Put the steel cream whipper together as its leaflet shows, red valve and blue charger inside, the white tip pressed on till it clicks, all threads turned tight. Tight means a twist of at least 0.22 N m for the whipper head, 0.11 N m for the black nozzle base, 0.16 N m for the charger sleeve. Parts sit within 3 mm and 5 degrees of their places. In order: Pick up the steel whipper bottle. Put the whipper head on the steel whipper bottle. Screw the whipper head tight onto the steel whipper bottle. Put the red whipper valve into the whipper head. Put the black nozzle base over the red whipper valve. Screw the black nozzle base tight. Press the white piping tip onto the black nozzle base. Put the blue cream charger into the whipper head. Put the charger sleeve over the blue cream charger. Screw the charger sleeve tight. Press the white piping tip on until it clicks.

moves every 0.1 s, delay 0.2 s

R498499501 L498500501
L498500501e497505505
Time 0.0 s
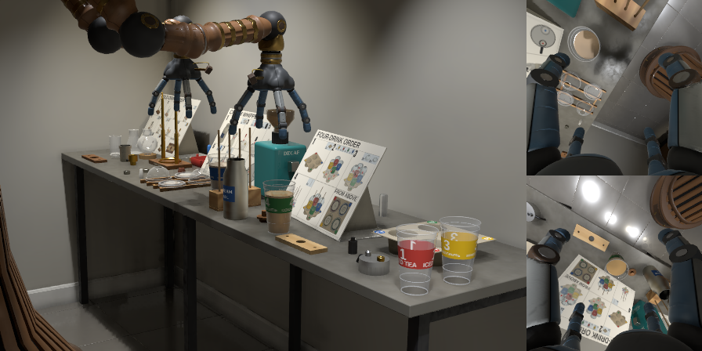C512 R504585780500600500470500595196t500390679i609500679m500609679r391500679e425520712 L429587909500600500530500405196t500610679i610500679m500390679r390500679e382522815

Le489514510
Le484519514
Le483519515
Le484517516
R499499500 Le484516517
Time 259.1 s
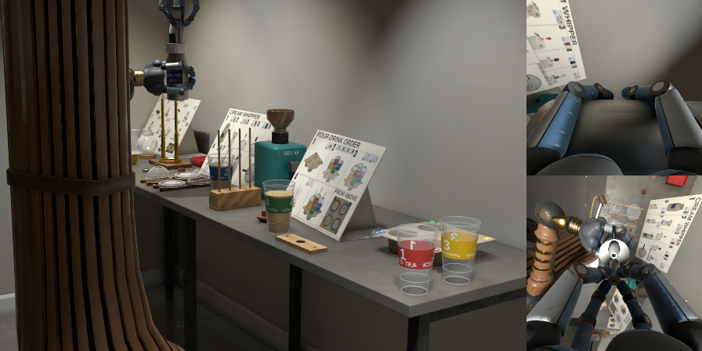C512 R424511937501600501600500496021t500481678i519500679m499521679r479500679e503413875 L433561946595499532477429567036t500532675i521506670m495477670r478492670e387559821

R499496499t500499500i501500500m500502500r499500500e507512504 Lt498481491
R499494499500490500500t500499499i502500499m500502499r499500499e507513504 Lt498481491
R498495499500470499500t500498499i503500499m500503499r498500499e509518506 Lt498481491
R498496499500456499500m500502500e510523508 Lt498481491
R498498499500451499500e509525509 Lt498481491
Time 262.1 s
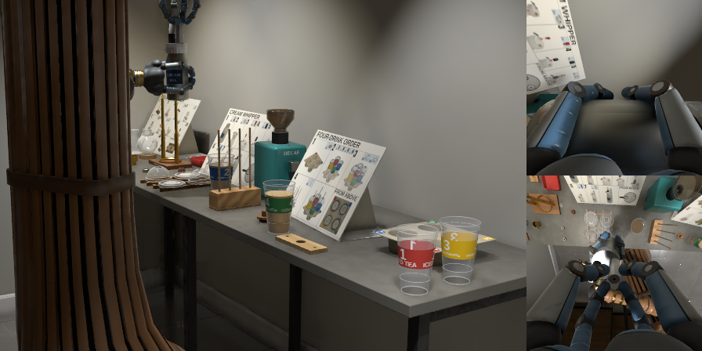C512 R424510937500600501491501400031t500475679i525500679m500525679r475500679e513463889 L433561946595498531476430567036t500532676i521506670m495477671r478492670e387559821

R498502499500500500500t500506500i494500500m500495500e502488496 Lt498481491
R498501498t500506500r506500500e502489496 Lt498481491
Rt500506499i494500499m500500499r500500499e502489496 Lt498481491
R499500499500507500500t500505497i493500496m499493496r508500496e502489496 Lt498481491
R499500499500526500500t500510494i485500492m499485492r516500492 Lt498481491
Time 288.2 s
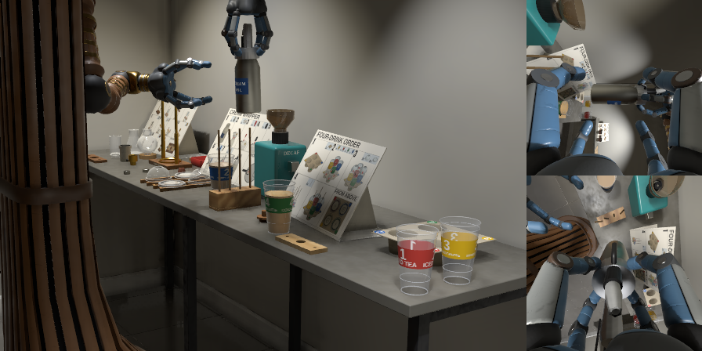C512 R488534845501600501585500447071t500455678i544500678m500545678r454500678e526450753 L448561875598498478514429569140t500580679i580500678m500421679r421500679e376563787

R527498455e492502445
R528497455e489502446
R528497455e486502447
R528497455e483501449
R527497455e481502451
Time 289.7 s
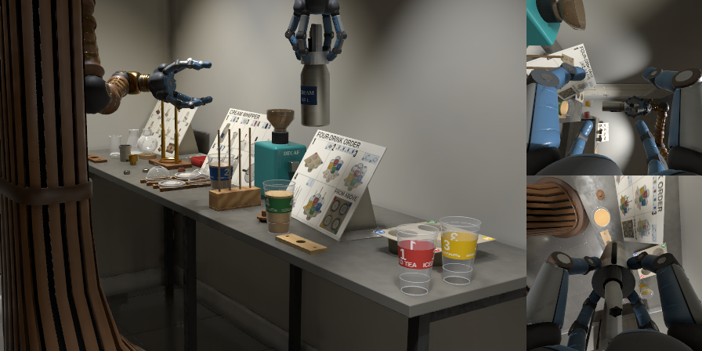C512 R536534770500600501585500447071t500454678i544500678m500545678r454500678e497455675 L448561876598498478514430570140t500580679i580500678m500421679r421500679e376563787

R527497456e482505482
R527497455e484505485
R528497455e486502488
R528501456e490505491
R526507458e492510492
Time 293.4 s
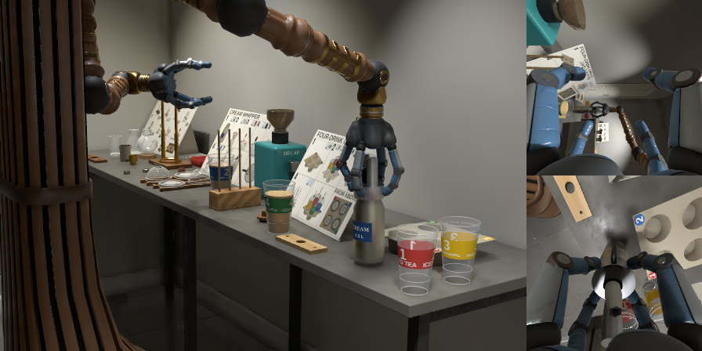C512 R567615723501600501585500447071t500455678i544500678m500545678r454500678e486506668 L448561876598498478514430570140t500580679i580500678m500421679r421500679e376564788

R498500500t499527488i466497484r539497481
R499500500
R499500501
R499500501
R498500500
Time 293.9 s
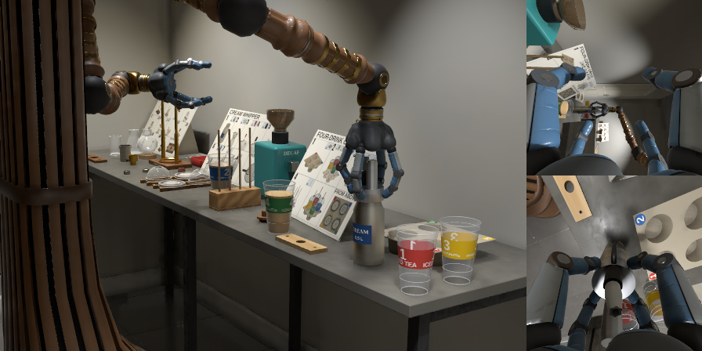C512 R567617723501600501585500447071t500454678i544500678m500545678r454500678e487506668 L448561876598498478514430570140t500580679i580500678m500421679r421500679e376564788

R498502500
R498503500
R499499500
R498499500t499526489r538497483
R498499500
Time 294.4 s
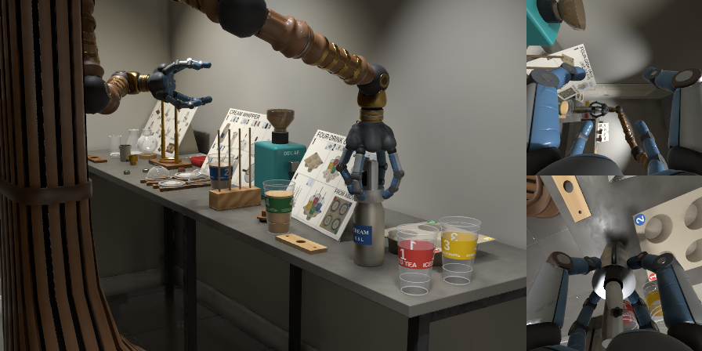C512 R568617723501600501585500447071t500455678i544500678m500545678r454500678e487507669 L448561876598498478514430570140t500580679i580500678m500421679r421500679e376563788

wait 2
Rt499527489i466498485r539497482
R498499500t499522492i472498489m499472489r532498487
Rt500508498i489499497m500489497r513499497
Rt500499500i500499500m500500501r500500501
Rt500499500i501500500m500501500r499500500
Rt500498499i501500499m500501499r499500499
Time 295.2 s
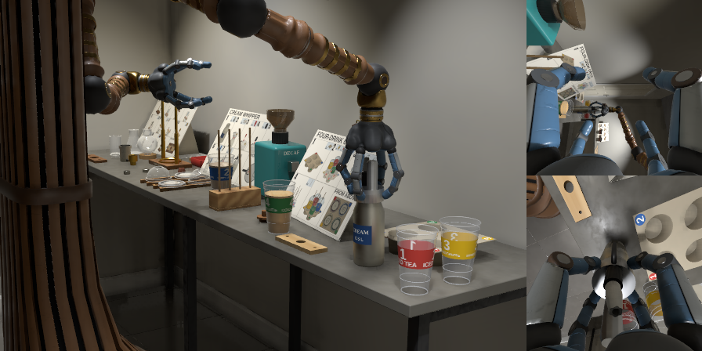C512 R567617723501600501585500447073t500453679i546500679m500546678r453500679e486507669 L448561876598498478514430570140t500580679i580500678m500421679r421500679e376564788

Rt500498499i501500499m500502499r498500499
Rt500495500i505500500m500504500r495500500
Rt500490500i513500500m499512500r489500500
Rt500490500i513500500m499514500
Rt500493500i508500500m499512500r493500500
Rm500504500
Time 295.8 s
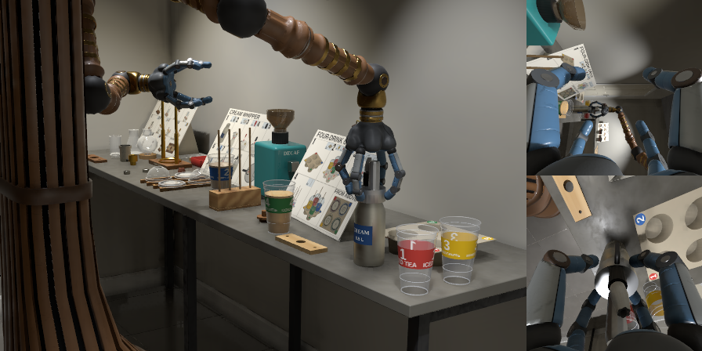C512 R567618723501600501585500447090t500445678i555500679m500555678r445500678e486507669 L448561876598498478514430570140t500580679i580500678m500421679r421500679e376564788

Rm500499501
R499497500
R499484500
R498468500
R498458500m500499500e500477492
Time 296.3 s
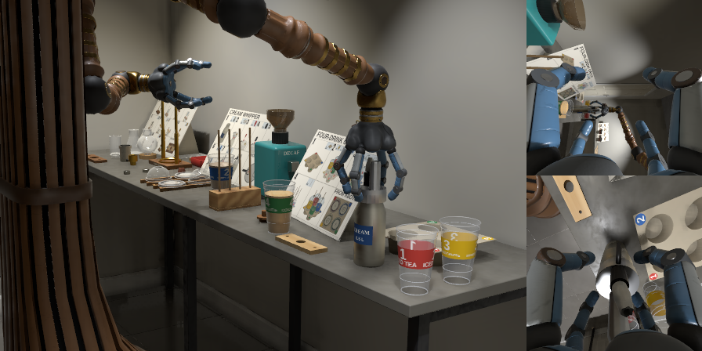C512 R567617723501600501585500447101t500441678i560500678m500561679r441500678e486507669 L448561876598498478514430570140t500580679i580500678m500421679r421500679e376564788

R498456500e501475493
R499455500e500477494
R499456501e500477495
R499456500e500475495
R499457500
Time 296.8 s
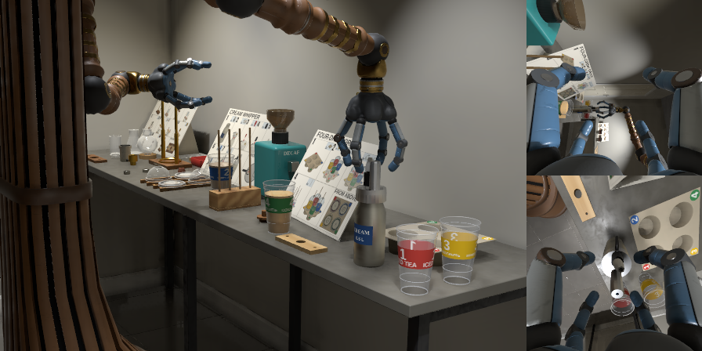C512 R567597723501600501585499447100t500441678i560500678m500560679r441500678e485495664 L448561876598498478514430570140t500580679i580500678m500421679r421500679e376564788

R498462501
R498471501
R498484500
hold
R499499500
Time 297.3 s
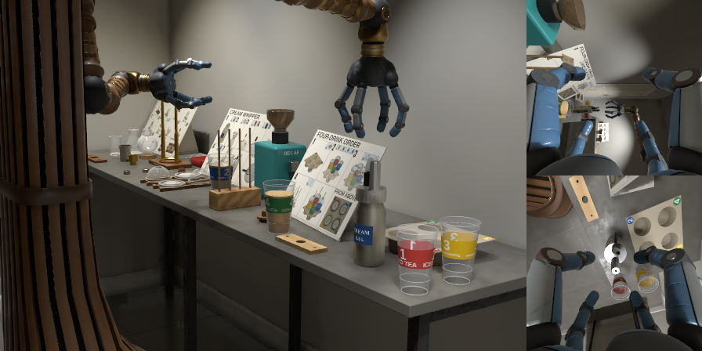C512 R567575723501600501585499447100t500441678i560500678m500560679r441500678e484484661 L448561876598498478514430570140t500580679i580500678m500421679r421500679e376564788

hold
hold
hold
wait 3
R498501500
hold
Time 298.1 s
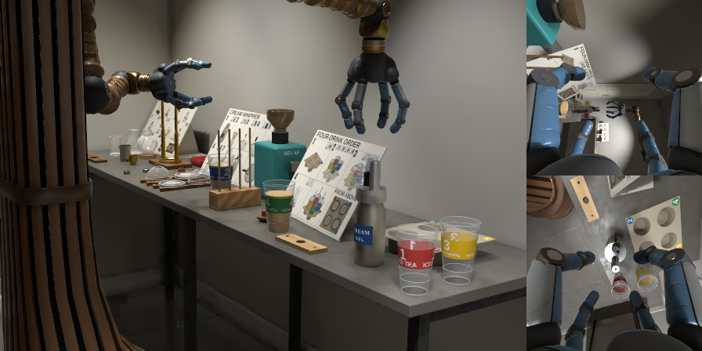C512 R567575723501600501585500447100t500441678i560500678m500560679r441500678e484484661 L448561876598498478514430570140t500580679i580500678m500421679r421500679e376564788

R499500501
R499499501
hold
hold
hold
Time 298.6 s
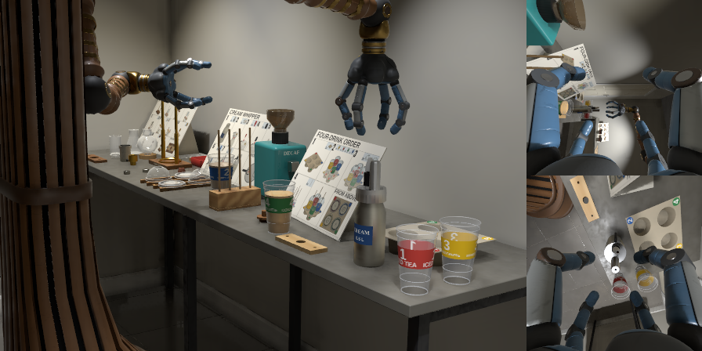C512 R567576723501600501585500447100t500441678i560500678m500560679r441500678e485484662 L448561876598498478514430570140t500580679i580500678m500421679r421500679e376564788

hold
hold
hold
hold
hold
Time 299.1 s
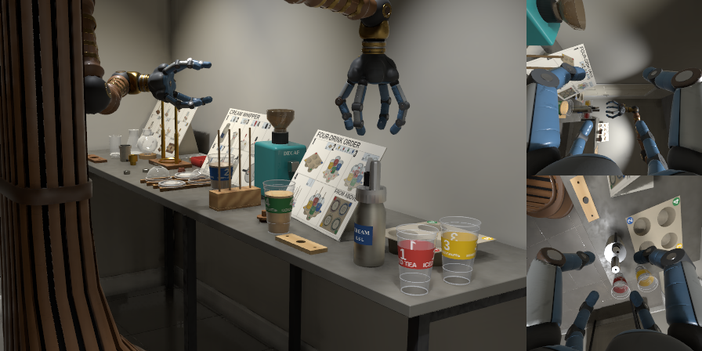C512 R567576723501600501585500447100t500441678i560500678m500560679r441500678e484484662 L448561876598498478514430570140t500580679i580500678m500421679r421500679e376564788

hold
hold
hold
hold
hold
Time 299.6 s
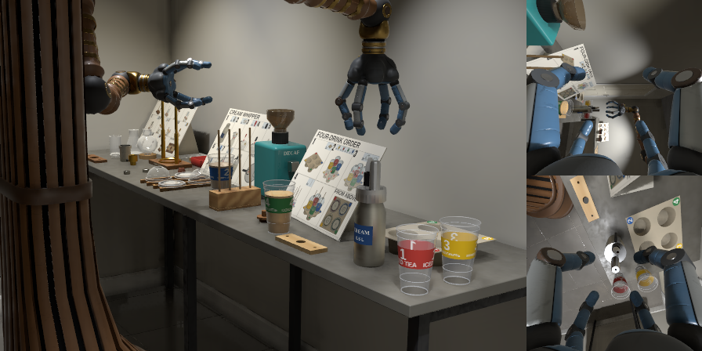C512 R567576723501600501585500447100t500441678i560500678m500560679r441500678e484484662 L448561876598498478514430570140t500580679i580500678m500421679r421500679e376564788

done
